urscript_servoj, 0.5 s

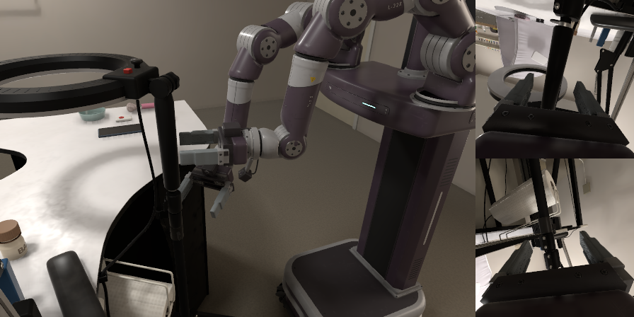R joints -11 79 16 75 -36 -62 6, 594 33 760, 67 65 -35, -70 72 0, 94. L joints -12 42 50 78 0 -81 0, 617 70 937, 98 -21 1, 21 98 0, 80. Torso joints 696. Camera 745 690 1241, -32 -82 -47, -93 36 1
servoj([-0.1946, 1.3810, 0.2815, 1.3111, -0.6213, -1.0770, 0.1024]) # right
rq_move(0) # right
servoj([-0.2134, 0.7315, 0.8726, 1.3642, 0.0047, -1.4073, 0.0016]) # left
rq_move(39) # left
set_torso([0.696])

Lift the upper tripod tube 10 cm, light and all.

servoj([-0.1946, 1.3806, 0.2819, 1.3117, -0.6214, -1.0779, 0.1019]) # right
servoj([-0.2158, 0.8296, 0.7671, 1.2271, 0.0028, -1.2575, -0.0038]) # left
rq_move(46) # left
